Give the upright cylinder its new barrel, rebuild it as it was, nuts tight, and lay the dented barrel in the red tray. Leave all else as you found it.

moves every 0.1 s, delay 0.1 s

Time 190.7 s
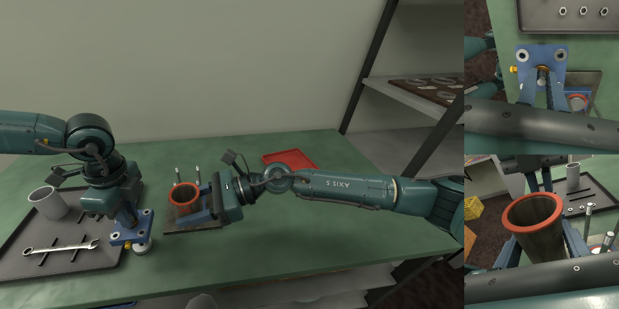C537 R471592321406531486485500599056e595570309 L444599322500600500509500600015e389516280

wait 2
L500500500500500500540
L500500500500500500540
L500500500500500500540
L500500500500500500540
L500500500500500500540
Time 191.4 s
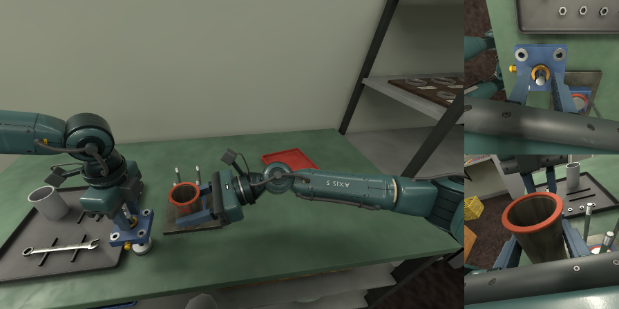C537 R471592321406531486485500599056e595570309 L444599322500600500509500600036e389516280

L500500499500500500533
hold
hold
hold
hold
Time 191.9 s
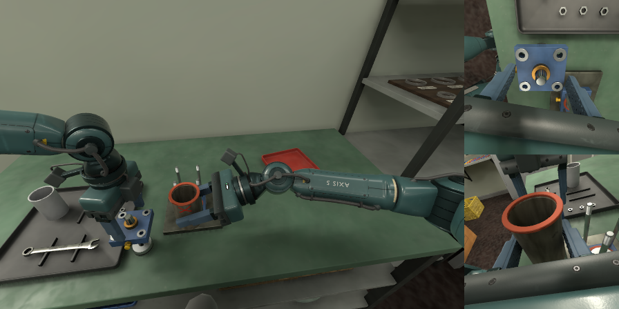C537 R471592321406531486485500599056e595570309 L444599322500600500509500600078e389516280

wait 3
L500494501
L500485501
L500469501
L500455500
L507447501
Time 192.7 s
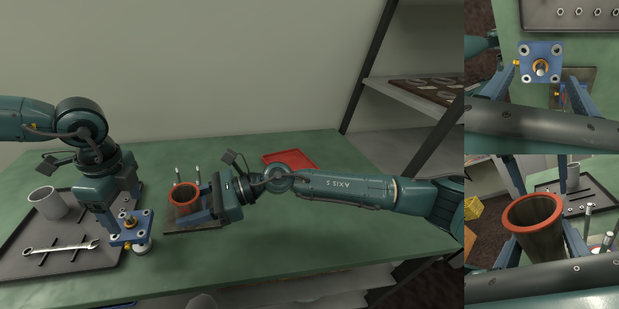C537 R471592321406531486485500599056e595570309 L444590322500600500509500600078e388513278

L517447501
L533460502e525476508
L547475503
L554490503
L555500503500499500500
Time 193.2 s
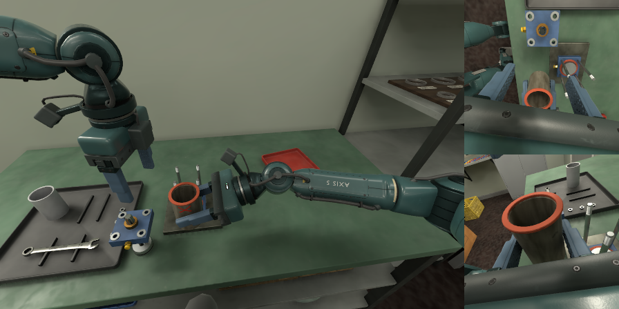C537 R471592321406531486485500599056e595570309 L459569323500600500510500600078e397502279

L545504502
L531503501
L516501501
hold
hold
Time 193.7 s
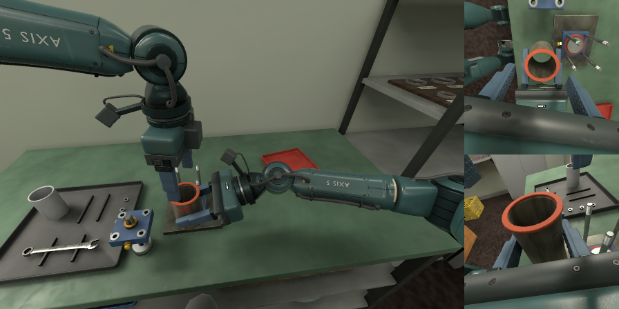C537 R471592321406531486485500599056e595570309 L476570324500600500509500600078e412500288

hold
hold
L500510500
L499519500
L499523500
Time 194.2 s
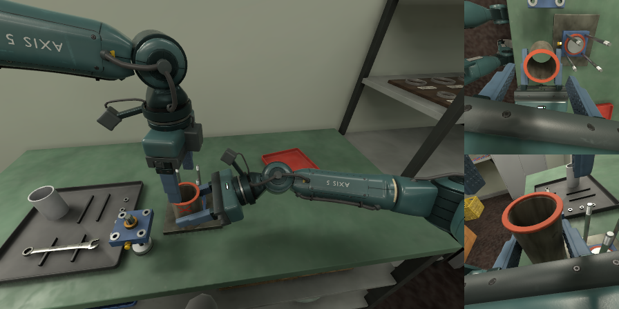C537 R471592321406531486485500599056e595570309 L476573324500600500509500600078e412500288

L500519500
L500512499
hold
L500500500
hold
L500500500500500500481
L500500500
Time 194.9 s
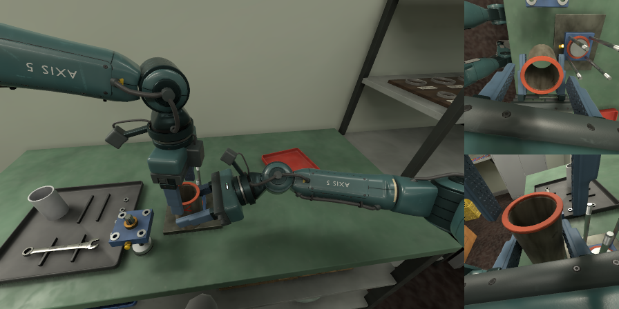C537 R471592321406531486485500599056e595570309 L476579324500600500509500600078e413503290

hold
hold
hold
hold
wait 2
L500491500
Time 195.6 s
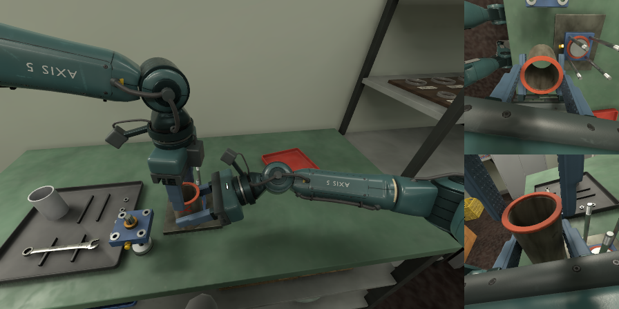C537 R471592321406531486485500599056e595570309 L476579324500600500509500600061e413503290

L497482501
L487481503
R501500500 L474486506
R509500501 L457493510
R520499503 L444498513
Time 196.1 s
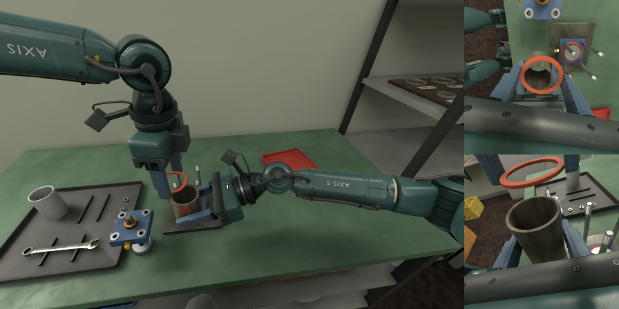C537 R471592321406531486485500599056e595570309 L469572326501600500509500600061e408502287

R538499506 L435501515
R551500509 L433502515e466512478
R559502515500501500500 L432502515
R559504522500504500500 L431501516
R544509536500507500500 L431502516
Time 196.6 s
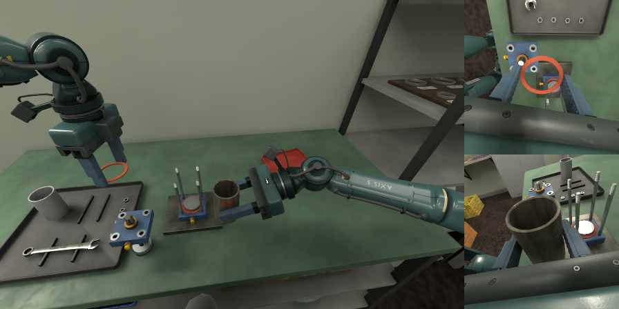C537 R495593327406531487487500599056e609570297 L434573333501600500509500600061e390508276

R526515549500511500500 L431502516
R504519560500514500500e485509513 L431503516
R489522566500517500500e474512522 L432502516
R481523569500518500500e466514526 L432502517
R479523568500518500500 L433505516e496516505
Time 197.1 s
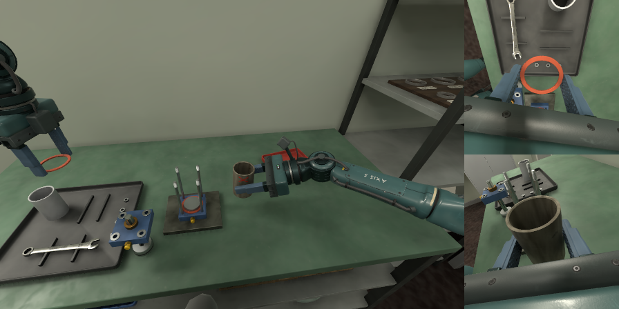C537 R501601355405531509509500600056e608573297 L398574341501600500509500600061e380516269

R479521563500517500500 L439515515
R481519557500516499500 L447527513500500500500
R486515543500512499500 L463538510
R491510528500508500500 L479542506500501501500
R495504515 L492536503
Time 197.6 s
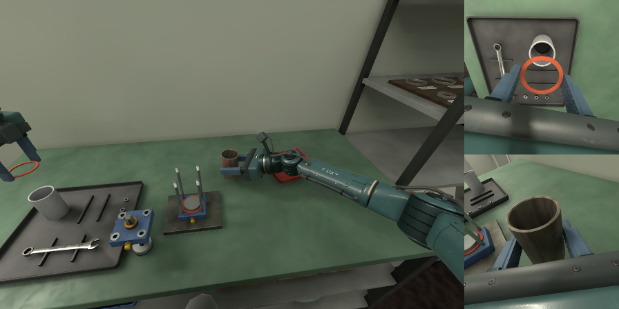C537 R492611383411531532534500594056e589579307 L371587347501600500509500600061e380526273

R498501505500502500500 L498526502
L500513501
hold
L501500500
hold
R499500500 L501501500
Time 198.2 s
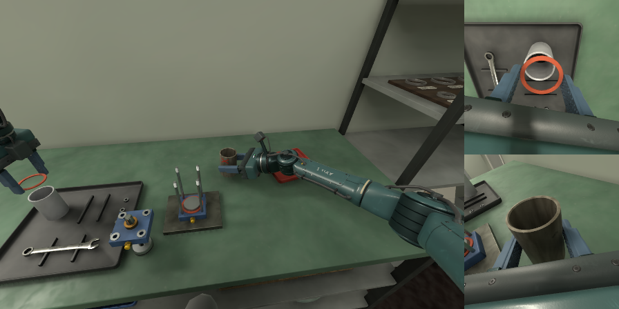C537 R491612386412531535537500593056e586580309 L369596348500600500509500600061e379531275

R499503500 L502508499
R500507500 L503516498
R500509500 L503520497
R500510500 L502517498
R500509500 L501509499
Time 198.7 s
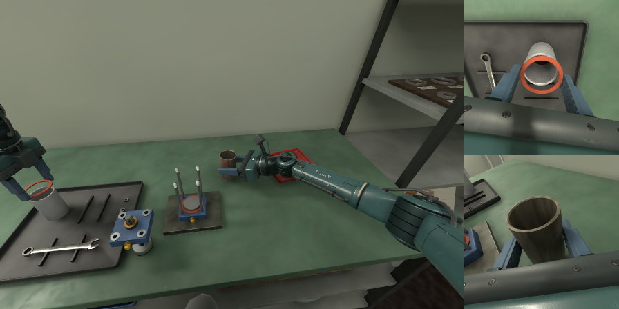C537 R491615386411531535536500593056e585582308 L370602347500600500509500600061e379533274

R500509499 L500504500
R500510499
R500509500
R500505500 L500499500
hold
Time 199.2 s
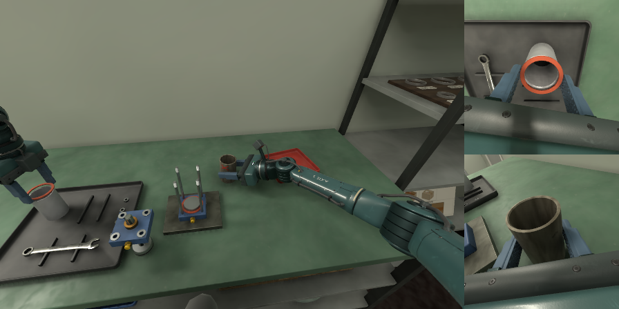C537 R491619386411531535536500593056e583585307 L370604347500600500509500600061e379534275

hold
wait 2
L500502500
L500504500
L500505500
L500505500
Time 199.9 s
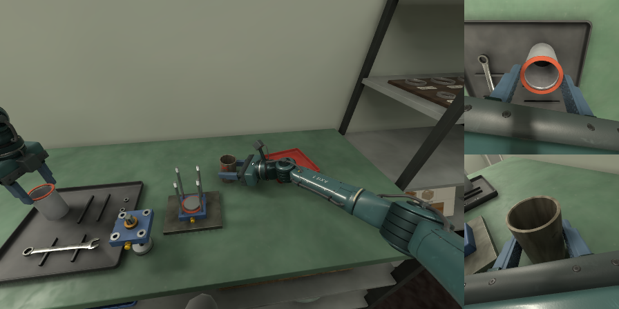C537 R491619386411531535536500593056e583585307 L370605347500600500509500600061e379534275

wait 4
R500500500500500500500
hold
hold
hold
R500500500500500500529 L500501500500500500514
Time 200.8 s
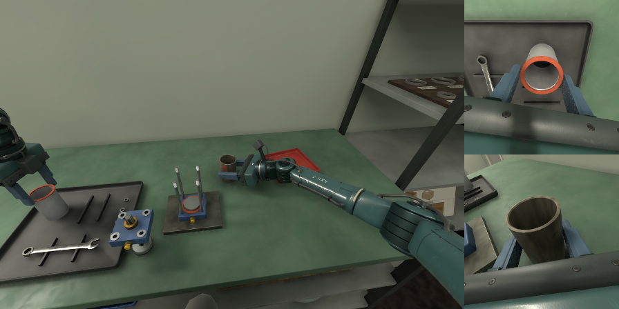C537 R491619386411531535536499593056e583585307 L370606347500600500509500600061e379534275

hold
hold
hold
hold
hold
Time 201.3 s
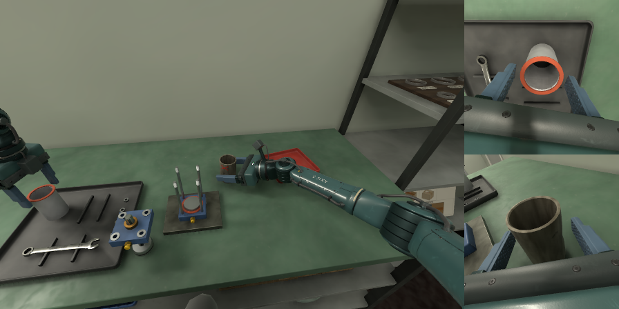C537 R491619386411531535536499593085e583585307 L370606347500600500509500600075e379535275

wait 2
L500499500
R503495499499500500500 L500492500
R506488498 L500482500
R510474497 L504468499
R514462495 L510459497
R515459488500497498500 L524463492
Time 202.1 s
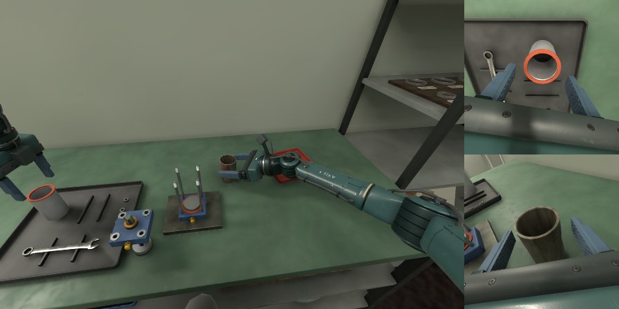C537 R494611384411531535537500593085e587581307 L372596347500600500509500600075e378532273

R514467479498493495500 L540476486
R510484466497485490500 L554489481
R508500453496478485500 L562496478e497490490
R507510444497474482500 L567500476e500490495
R507513444499474482500 L568501476e504491502
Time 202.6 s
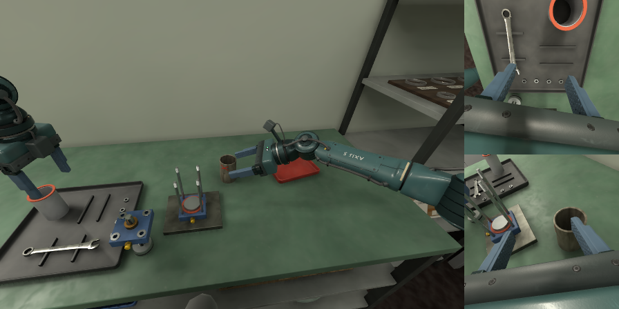C537 R500602368413547512513500599085e599567307 L397587338500600500509500600075e376525267

R506512454500478485500 L568502476e507491507
R504509468500484489500 L569501476
R502505483500491494500 L566501477
L562502479
R500501499 L548502484500499499500
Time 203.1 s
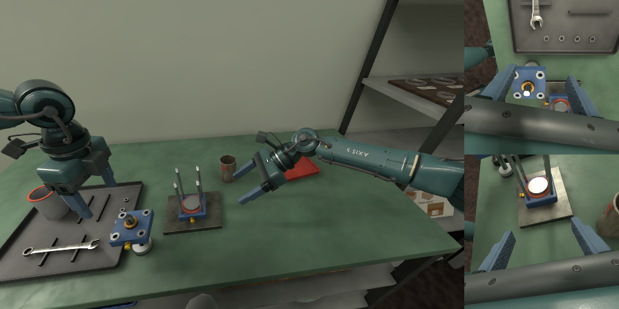C537 R503606350424564489485500599085e601561308 L431587326500600500509500600075e380520271

L533501489
L517500495
hold
hold
hold
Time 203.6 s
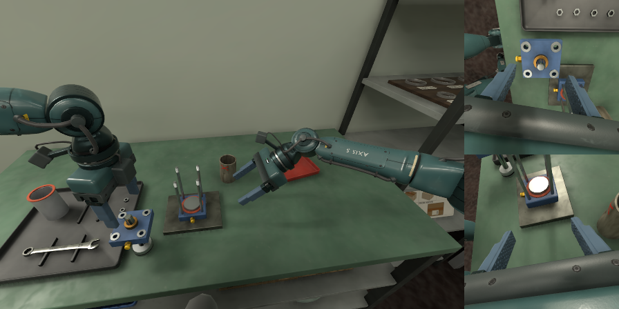C537 R503606350424564489485500599085e601561308 L444588322500600500508500600075e386517277

L500500500
L500501500500500500460
L500507499500501500460
L500515499500501500460e501502502
L500520499500500500461
L500522500
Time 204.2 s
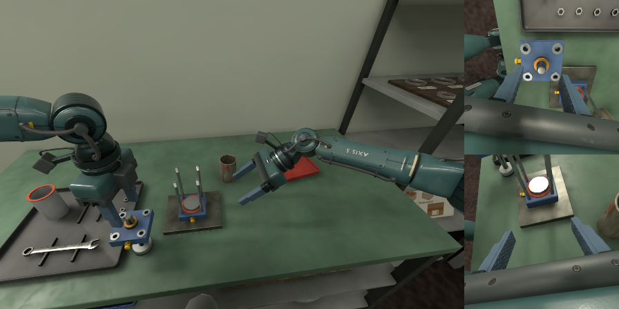C537 R503606350424564488485500599085e601561308 L444592322500600500509500600050e386518278

L500519500
L500513500
L500507500
hold
hold
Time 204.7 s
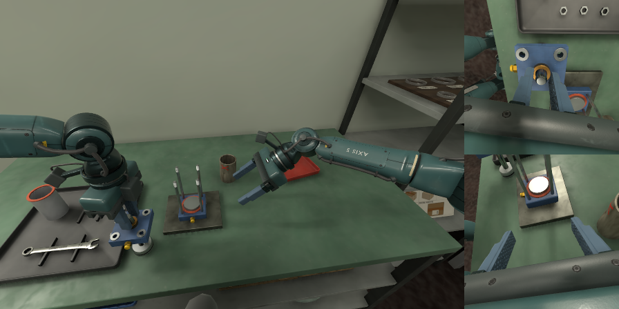C537 R503606350424564489485500599085e601561308 L444599322500600500509500600024e386521280

hold
L500500500500500500476
hold
hold
hold
hold
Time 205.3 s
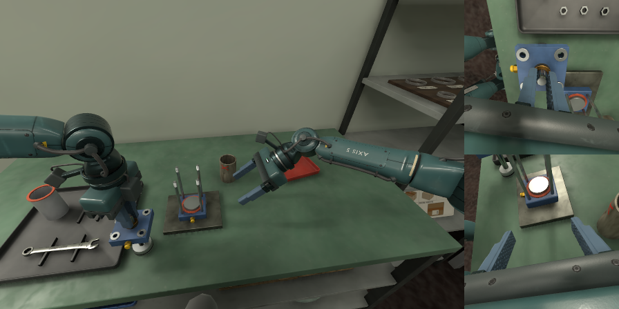C537 R503606350424564489485500599085e601561308 L444599322500600500509500600015e386521280

hold
L499493500
L499483500
L500468501
L500455501
L496445503
L488444505
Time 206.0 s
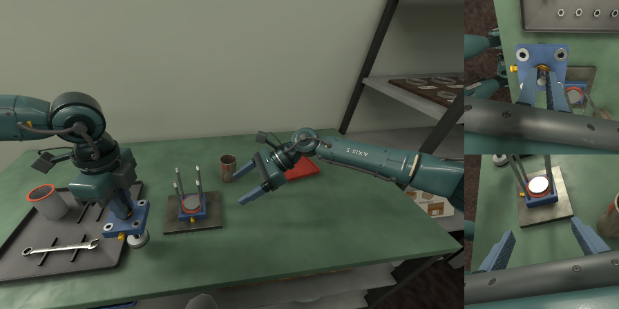C537 R503606350424564488485500599085e601561307 L443588321500600499509501600015e386517277

L472451510e493487482
R500500500500500499500 L458462515e489495481
L445478520e487504483
L438490522e487510486
L435497523e489512490
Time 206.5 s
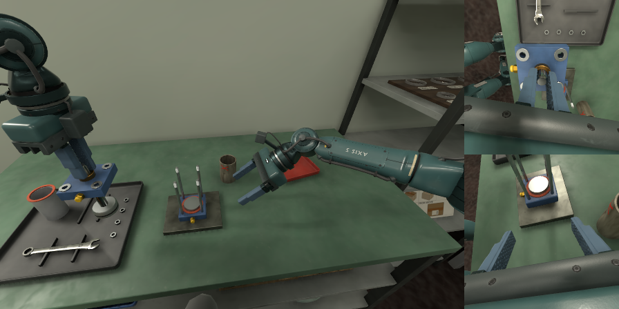C537 R503607350424565488485500599085e601561308 L427566328501600500509500600015e381513268

L435499523e493510495
L436500523e497508501
L435498523e500507506
L438499522e504505511
L442499521e507505516
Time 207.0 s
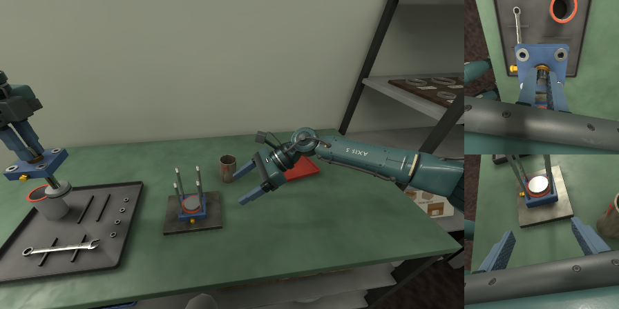C537 R503606350425565488485500599085e601561308 L392566339501600500509500600015e378519266

L455503517e508504517
L468507513
L482511508
R500500499 L493511503
L500507501
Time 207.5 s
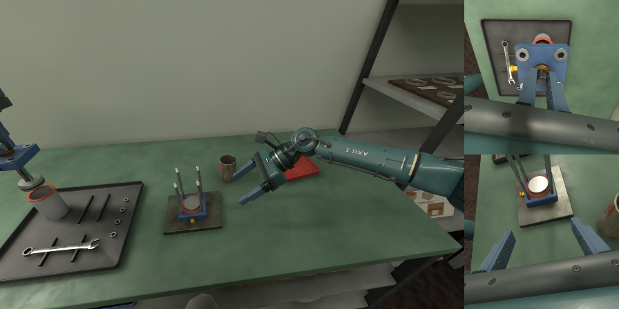C537 R503606350425565489485500599085e601561308 L370569347500600500509500600015e381522273

hold
hold
hold
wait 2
L502501500
L503505499
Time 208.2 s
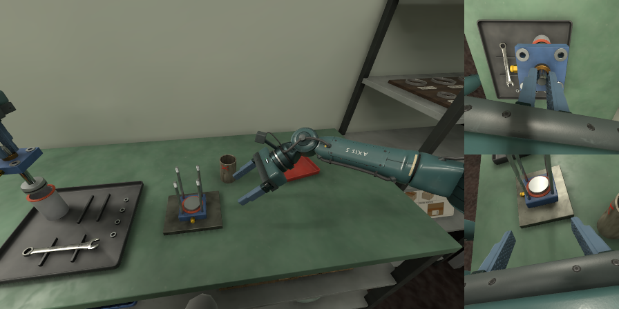C537 R503606350425565488485500599085e601561308 L370572347500600500509500600015e381523273

L502507499
L501506499
L500505500
L500504500
L500504500
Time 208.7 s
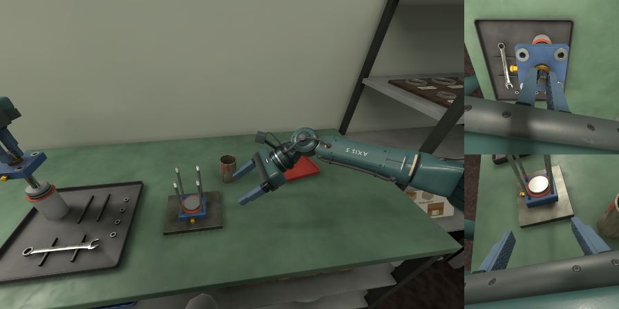C537 R503606350425565488485500599085e601561308 L371576347500600500509500600015e380524273

L501505499
L501505499
L501506500
L501508500
L501508500
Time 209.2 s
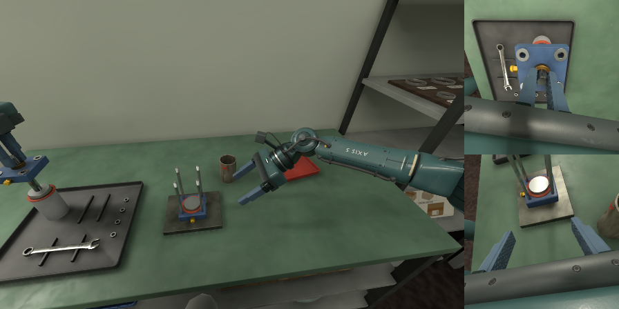C537 R503606350425565489485500599085e601561308 L371578347499600501509500600015e379525273

L500507500
hold
hold
hold
L500509500
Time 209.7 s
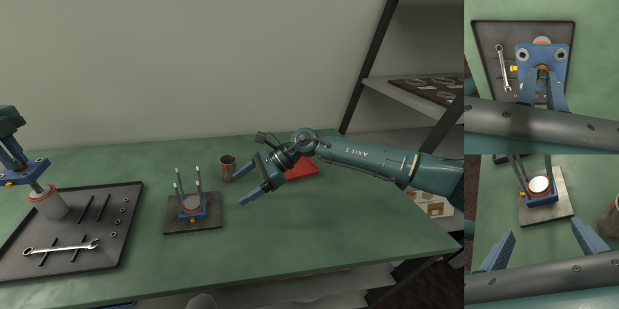C537 R503606350425565489485500599085e601561308 L371580347500600500509500600015e379526273

L500516500
L500522500
L500523500
L500524499
L500523499
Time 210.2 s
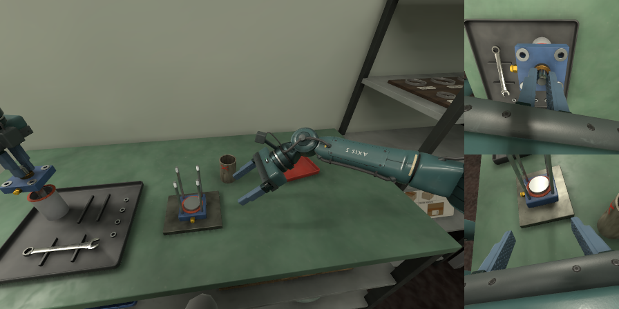C537 R503606350425565489485500599085e601561308 L371587347499600500509500600015e379528273

L500522499
L500520500499500499500
L500517500
L501514499
L501512499
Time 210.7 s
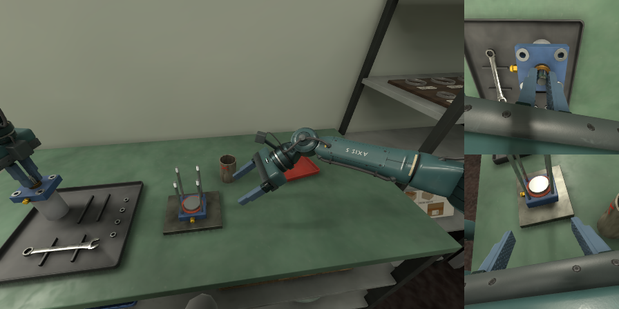C537 R503606350425565489485500599085e601561308 L371595347500600500509500600015e378532273

L501512499
hold
hold
L500503500
L500497500
L501487500
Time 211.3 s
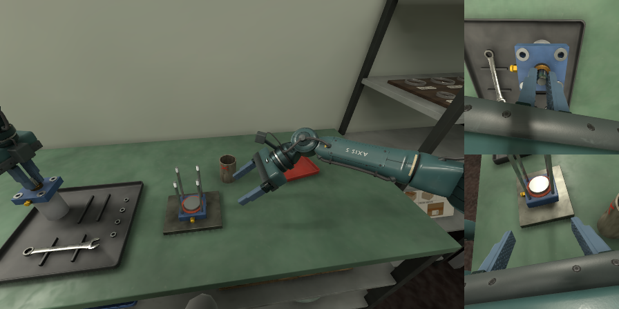C537 R503606350424565489485500599085e601561308 L371597347500600501509500600015e378532273

L501476500e502489499
L501464500e503483500
L501457500
L503449500
L507444501
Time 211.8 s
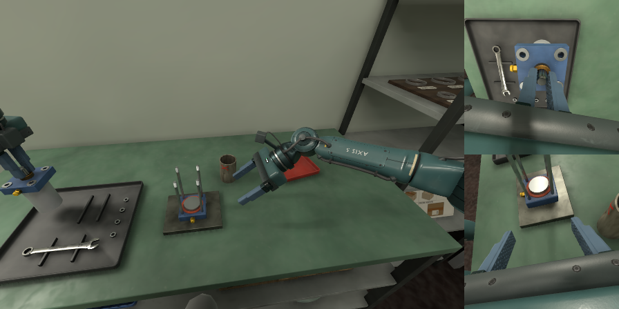C537 R503606350425565488485500599085e601561308 L371585347500600499509501600015e379527273

L517443501
L528445501
L543455500
L554466500
L562480500
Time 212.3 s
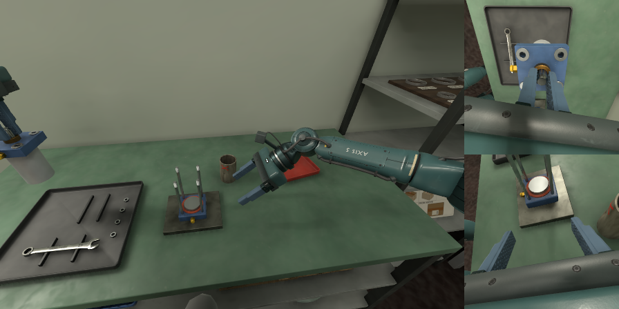C537 R503606350425565488485500599085e601561308 L383558347500600500509500600015e384516274

L566490501e513487506
L567496500e516487510
L569498500e519489514
L569499500e523490517
L568500501e526490518
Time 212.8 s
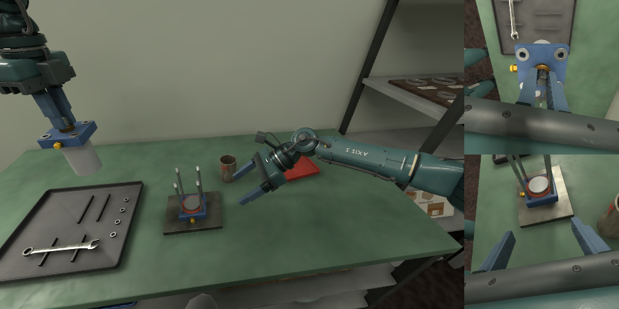C537 R503606350425565488485500599085e601561308 L417553348500600500509500600015e391510278

L567498501501500501500e530490519
L567498501e534491520
L563499500500500500500e535493519
L559499500e535494517
L550498500e532495514
